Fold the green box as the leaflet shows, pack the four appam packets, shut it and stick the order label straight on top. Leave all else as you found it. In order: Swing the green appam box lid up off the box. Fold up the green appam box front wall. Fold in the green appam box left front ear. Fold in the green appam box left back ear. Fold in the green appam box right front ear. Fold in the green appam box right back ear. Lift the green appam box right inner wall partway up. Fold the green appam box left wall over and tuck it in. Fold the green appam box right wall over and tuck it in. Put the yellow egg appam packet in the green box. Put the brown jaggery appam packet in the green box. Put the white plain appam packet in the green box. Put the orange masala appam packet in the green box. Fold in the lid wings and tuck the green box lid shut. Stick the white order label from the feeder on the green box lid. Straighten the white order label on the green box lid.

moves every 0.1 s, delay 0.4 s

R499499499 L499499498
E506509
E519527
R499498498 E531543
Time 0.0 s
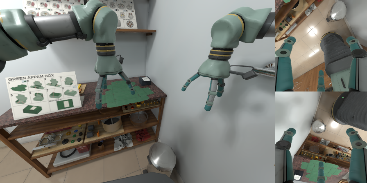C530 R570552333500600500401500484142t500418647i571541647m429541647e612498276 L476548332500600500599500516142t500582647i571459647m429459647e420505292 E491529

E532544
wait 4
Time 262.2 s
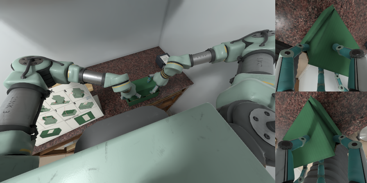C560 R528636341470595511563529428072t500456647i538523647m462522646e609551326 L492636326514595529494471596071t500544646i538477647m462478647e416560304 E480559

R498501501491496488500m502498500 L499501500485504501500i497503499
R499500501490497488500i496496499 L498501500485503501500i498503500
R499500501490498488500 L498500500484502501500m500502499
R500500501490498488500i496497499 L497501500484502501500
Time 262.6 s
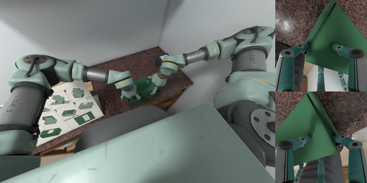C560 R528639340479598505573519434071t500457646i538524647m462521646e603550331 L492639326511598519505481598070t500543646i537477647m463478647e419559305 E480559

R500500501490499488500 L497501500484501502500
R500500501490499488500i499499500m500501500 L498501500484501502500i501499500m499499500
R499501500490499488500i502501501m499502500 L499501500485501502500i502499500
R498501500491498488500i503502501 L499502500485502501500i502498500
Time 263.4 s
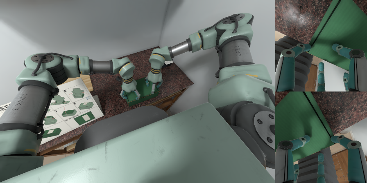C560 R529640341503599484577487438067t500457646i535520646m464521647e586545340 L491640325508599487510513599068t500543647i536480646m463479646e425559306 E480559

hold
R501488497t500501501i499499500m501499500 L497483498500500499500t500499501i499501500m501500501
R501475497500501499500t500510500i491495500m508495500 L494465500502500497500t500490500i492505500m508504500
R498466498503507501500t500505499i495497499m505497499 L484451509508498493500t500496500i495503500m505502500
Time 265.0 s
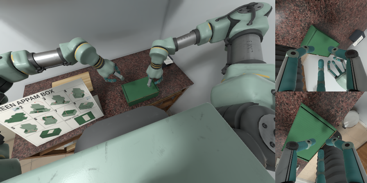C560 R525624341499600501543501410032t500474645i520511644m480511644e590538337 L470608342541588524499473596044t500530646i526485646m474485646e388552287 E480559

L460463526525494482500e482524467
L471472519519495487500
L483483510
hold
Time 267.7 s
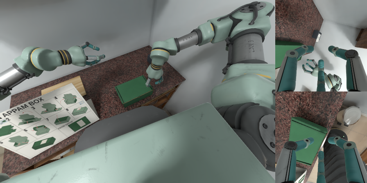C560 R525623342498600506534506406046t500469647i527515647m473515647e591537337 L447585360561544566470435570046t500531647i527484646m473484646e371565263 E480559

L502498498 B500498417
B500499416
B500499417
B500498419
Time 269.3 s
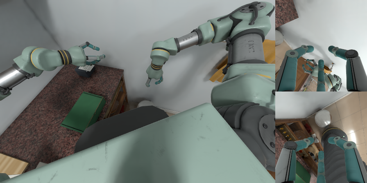C560 R524624342497600506534506406046t500469647i527515647m473515647e591537337 L447585360561544566470435570046t500531647i527484646m473484646e371565263 E480559

hold
hold
hold
L501498499500500499500
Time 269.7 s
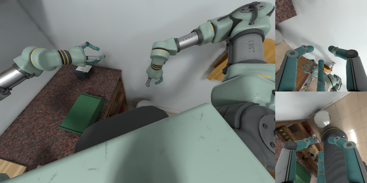C560 R524623342498600506534506406046t500469647i527515647m473515647e591537337 L447585360561544566470435570046t500531647i527484646m473484646e371565263 E480559

L503498499499499497500
L506497500497499492500e503503504
L511496501495498487500e504502506
L514495503493496481500e505504507
L517493505491495475500e506506508
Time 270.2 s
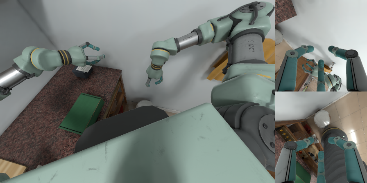C560 R524623342498600506534506406046t500469647i527515647m473515647e591537337 L447585360561544566470435570046t500531647i527484646m473484646e371565263 E480559

L518492508488493469500e507510508
L517490511486491463500e508510509
L514489515483489458500e510512511
L510489519481487454500e511514511
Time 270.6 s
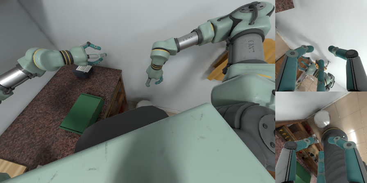C560 R525623342498600506534506406046t500469647i527515647m473515647e591537337 L451584361565538566459444572046t500531647i527484646m473484646e371565264 E480559

L504490523479485450500e512515512
L496493527477482447500
L488497531476480445500
L479504534475477444500e515519512
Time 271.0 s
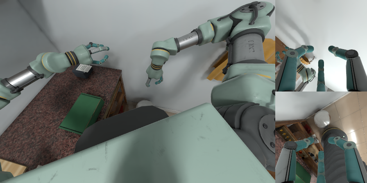C560 R524623342498600506534506406046t500469647i527515647m473515647e591537337 L456581365571521567437477574046t500531647i527484646m473484646e373568267 E480559

L470513536476475443500e516520512
L463522535476473444500e516517512
L456532532477471445500e517518512
L451541527478469447500e517517511
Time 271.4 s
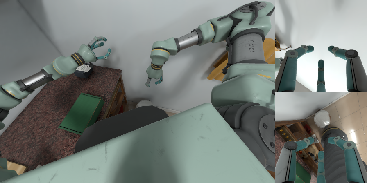C560 R524623342498600506534506406046t500469647i527515647m473515647e591537337 L454578374563501578427534559046t500531647i527484646m473484646e377571270 E480559

L449549520480467450500e517517511
L448555513481466454500e517517510
L449559505483466459500e516515510
L452560498485466464500e516514509
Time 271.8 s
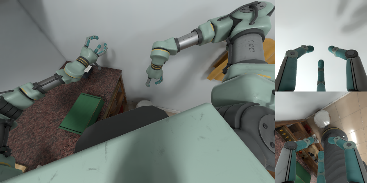C560 R524623342498600506534506406046t500469647i527515647m473515647e591537337 L442585386536493593452584525046t500531647i527484646m473484646e381577273 E480559

L457558491487468469500e515512509
L461554487489470474500e514511508
L466549483490472478500e513510507
L472542482492475483500e512509506
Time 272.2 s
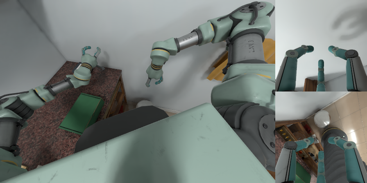C560 R524623342498600506534506406046t500469647i527515647m473515647e591537337 L425603391499504600496600496046t500531647i527484646m473484646e385582276 E480559

L477535482494479486500e510507505
L483527484495483490500e509506505
L487520487496488493500e507504504
L492512491497492496500e506503504
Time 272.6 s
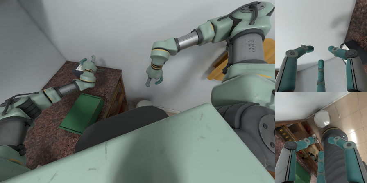C560 R524623342498600506534506406046t500469647i527515647m473515647e591537337 L412621387471520594527596488046t500531647i527484646m473484646e389585277 E480559

hold
hold
hold
hold
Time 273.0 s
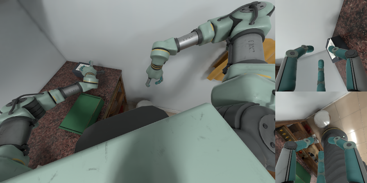C560 R524623342498600506534506406046t500469647i527515647m473515647e591537337 L406630382458529586539591489046t500531647i527484646m473484646e392588278 E480559

hold
hold
hold
L499498499
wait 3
L500500499
L498511501
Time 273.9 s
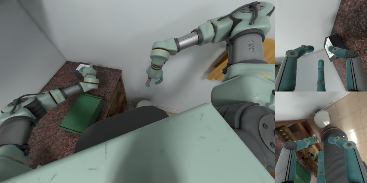C560 R524623342498600506534506406046t500469647i527515647m473515647e591537337 L405631382456530585541591489046t500531647i527484646m473484646e392588279 E480559

L496523504
L493531506501499500500
L491532508e519512508
L488525510
L487515513
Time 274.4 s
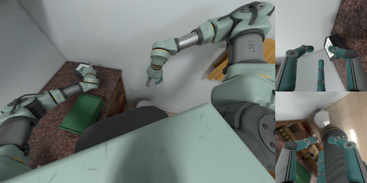C560 R524623342498600506534506406046t500469647i527515647m473515647e591537337 L405632382456530585541591489046t500531647i527484646m473484646e392588279 E480559

L484506514
L484501515
L483499515
L485499514
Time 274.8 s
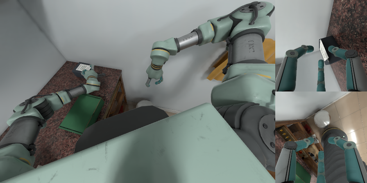C560 R524623342498600506534506406046t500469647i527515647m473515647e591537337 L403642385455529584541591490046t500531647i527484646m473484646e397592280 E480559

L489498510
hold
hold
hold
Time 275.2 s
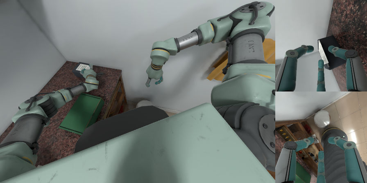C560 R524624342498600506534506406046t500469647i527515647m473515647e591537337 L398644390455529584541591490046t500531647i527484646m473484646e400592283 E480559

hold
L500499498t500495500i497502500m503502500
L500500498i496502500m504502500
Lt500495500i496502500m504502500
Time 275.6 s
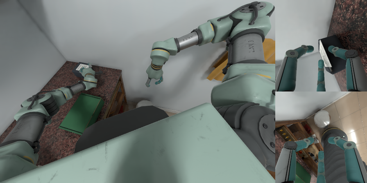C560 R524624342498600506534506406046t500469647i527515647m473515647e591537337 L395644393455529584541591490046t500531647i527484646m473484646e401591284 E480559

L500501498t500495500i496502500m504502500
Lt500495500i496502500m504503500
Lt500495500i496502500m504503500
L500500498t500495500i496502500m504503500
L501500499t500495500i496503500m504502500
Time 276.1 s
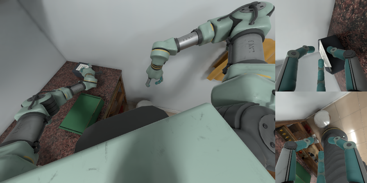C560 R524624342498600506534506406046t500469647i527515647m473515647e591537337 L395644393455529584541591490038t500526647i524486646m476486646e402591284 E480559

L501501499t500495500i496503500m504502500
Lt500495500i496503500m504502500
L500500498t500495500i496502500m504502500
L500500498t500495500i496502500m504503500
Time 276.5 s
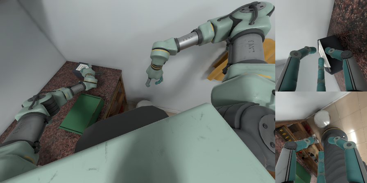C560 R524624342498600506534506406046t500469647i527515647m473515647e591537337 L395644393455529584541591490027t500520647i520488646m481489647e402592284 E480559

L500501498t500495500i496502500m504503500
Lt500494500i496502500m505504500
L500501498t500499500i496503500
Li495503500m505506499
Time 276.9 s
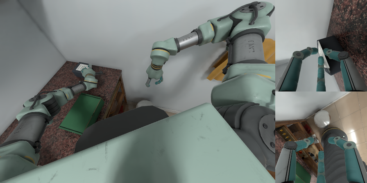C560 R524624342498600506534506406046t500469647i527515647m473515647e591537337 L395645393455529584541591490016t500514647i515491647m485491647e402592284 E480559

Li495503500m506507499
L500500499i495503500
Lt500497499i498501499m502505498
Lt500494497i495502496m505507495
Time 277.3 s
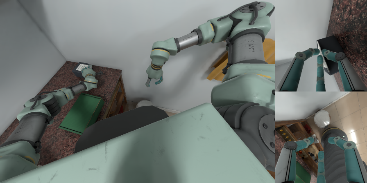C560 R524623342498600506534507406046t500469647i527515647m473515647e591537337 L395645393455529584541591490008t500509647i511494647m489490648e403592285 E480559

Lt500491495i492505493m509510492
Lt500490495i490506493m511511492
hold
hold
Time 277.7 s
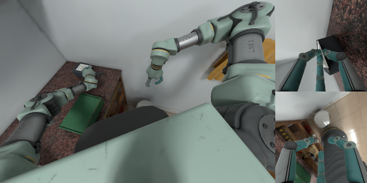C560 R524624342498600506534506406046t500469647i527515647m473515647e591537337 L395646393455529585540591490003t500511647i507496647m493491648e403593285 E480559

L500492498
L499484498e493489502
L500474497e487484501
L501467496t500493497i492505496m507507495e484481500
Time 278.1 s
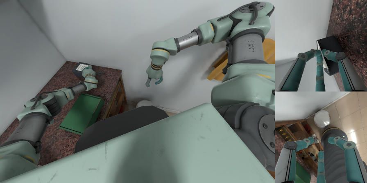C560 R524624342498600506534506406046t500469647i527515647m473515647e591537337 L395646393455529585540591490001t500509646i506496646m495492646e403593285 E480559

L506462493t500492496i491505495m508508494e482481497
L509460489t500495497i494503496m506506496e482482496
L515462484
L518468480
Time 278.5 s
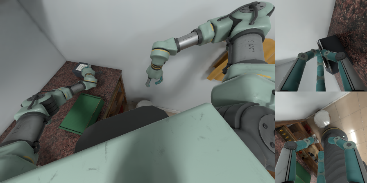C560 R525624342498600506534506406046t500469647i527515647m473515647e591537337 L395643393455529584541591490000t500508646i506497646m495494646e401590284 E480559

L514477483
L509487489t500493497i492504496m507506495
Lt500494498i493503497m506506496
hold
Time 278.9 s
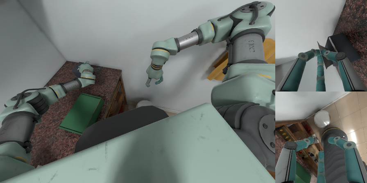C560 R525623342498600506534507406046t500469647i527515647m473515647e591537337 L397631390455530585541591490000t500508646i506497645m495494646e394585283 E480559

hold
Lt500494497
L504498498500501500500
L522495495500507499500
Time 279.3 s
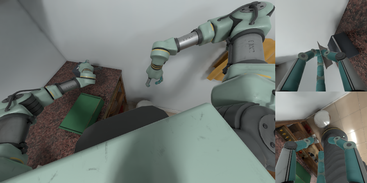C560 R524623342498600506534506406046t500469647i527515647m473515647e591537337 L401626386455530584541591490000t500508646i506497646m495494646e391584281 E480559

L542491492500513499500e498495501
L559488489500518499500e498493502
L567487488500520500500e501492505
L570487487499521500500e503493506
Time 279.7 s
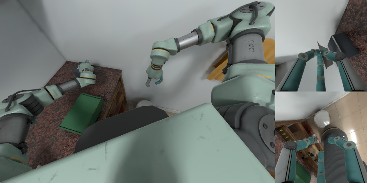C560 R524623342498600506534506406046t500469647i527515647m473515647e591537337 L401626386455530585541591490000t500508647i506497646m495494646e392584281 E480559

L570487487499521499500e505493508
L570486488499522499500e507492510
L571487488500522499500e509491512
L571487488500522499500e511491514
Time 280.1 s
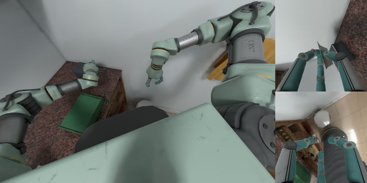C560 R525623342498600506534506406046t500469647i527515647m473515647e591537337 L417623384469530590539590483000t500508647i506497646m495494646e391582281 E480559

L567487488500520499500e513491515
L549490491499515500500
L528494494
L511496497500504500500
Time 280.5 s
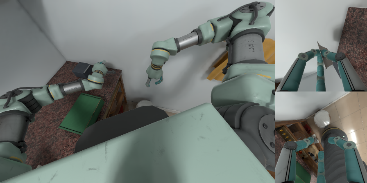C560 R524624342498600506534506406046t500469647i527515647m473515647e591537337 L439620381491531595535590474000t500508647i506497646m495494646e392580283 E480559

hold
hold
L499499498
hold
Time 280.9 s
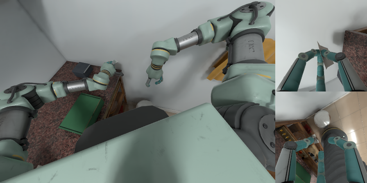C560 R524623342498600506534506406046t500469647i527515647m473515647e590537337 L457617378508532595530590467000t500508647i506497646m495494646e395578287 E480559

B499499505
B497498514
B494497525
B492496534
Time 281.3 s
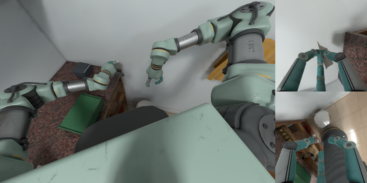C560 R524623342498600506534506406046t500469647i527515647m473515647e591537337 L458617378509531594530590467000t500508647i506497646m495494646e395578287 E480559

B490495544
B489493553
B487492561
B485491568
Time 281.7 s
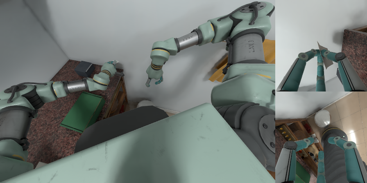C560 R524624341497600506534506406046t500469647i527515647m473515647e591537337 L458617378509532594530590467000t500508647i506497646m495494646e395578286 E480559

B484490574
B483489578
B483489581
B482489584
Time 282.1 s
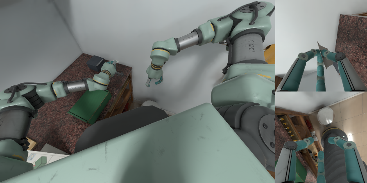C560 R525623342498600506534507406046t500469647i527515647m473515647e591537337 L458617378509531594530590467000t500508647i506497646m495494646e395578287 E480559

B482489584
B482489583
B483489581
B483489578
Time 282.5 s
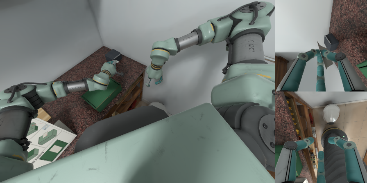C560 R524623342498600506534506406046t500469647i527515647m473515647e591537337 L458617378509531594530590467000t500508647i506497646m495494646e395578287 E480559

B484490573
B486491567
B488492559
B489493551
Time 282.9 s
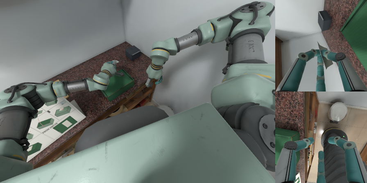C560 R525623342498600506534506406046t500469647i527515647m473515647e591537337 L458617378509531594530590467000t500508647i506497646m495494646e395578287 E480559

B490495543
B493496534
B495497523
B497498512
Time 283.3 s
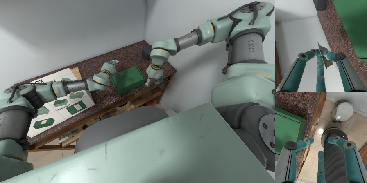C560 R524623342498600506534506406046t500469647i527515647m473515647e590537338 L458617378509531595530590467000t500508647i506497646m495494646e395578287 E480559

hold
hold
hold
hold
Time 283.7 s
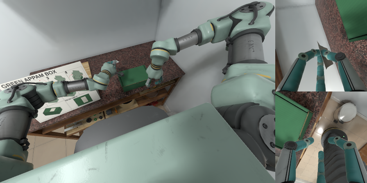C560 R524623342498600506534506406046t500469647i527515647m473515647e591537338 L458617378509531595530590467000t500508647i506497646m495494646e395578287 E480559

hold
R500496519 L519501495500506500500
R501494541 L539505492500513500500e513501509
R501493560 L557508490500518500500e519501513
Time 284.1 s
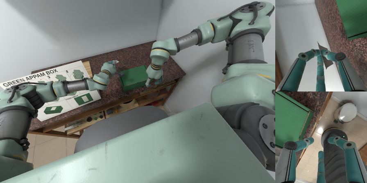C560 R524624342498600506534506406046t500469647i527515647m473515647e590537337 L458617378509531594530590467000t500508647i506497646m495494646e395578287 E480559

R501492566 L563509489500520500500e522501515
R498492568 L566508489499521499500e525501516
R492493567 L564510488499521499500e525502515
R483494565501501500500 L556514489499518499500e525506512
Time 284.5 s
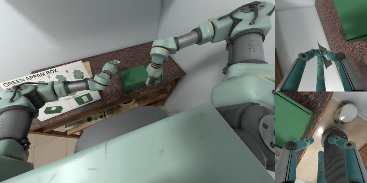C560 R525623346498600506534506406046t500469647i527515647m473515647e591537337 L463617378514532594528590466000t500508647i506497646m495494646e397578288 E480559

R474495562 L544521490500515500500e523512508
R465496558 L529527491499510499500e518518502
R458498552 L515529493499505499500e513521498
R450501538 L506527492498502499500
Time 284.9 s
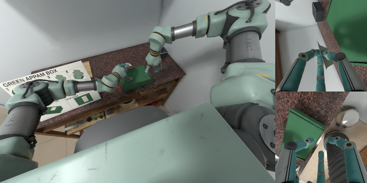C560 R524621367498600505534506406046t500469647i527515647m473515647e586536339 L483621374534532589521589460000t500508647i506497646m495494646e403579292 E480559

R442505520 L503522492497501499500
R437507500 L502514493
R439509486 L501507495
R455506484
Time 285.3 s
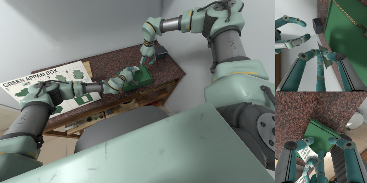C560 R515621387498600505533506406046t500469647i527515647m473515647e570538344 L495629372545532583516589457000t500508647i506497646m495494646e409583294 E480559

hold
R490500495501500500500
hold
hold
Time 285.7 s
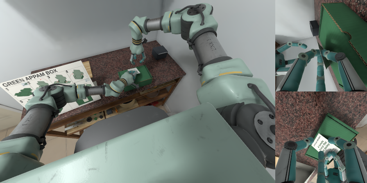C560 R497623391498600506533506406046t500469647i527515647m473515647e553541347 L496634370546534582516588454000t500508647i506497646m495494646e411587292 E480559

hold
hold
hold
hold
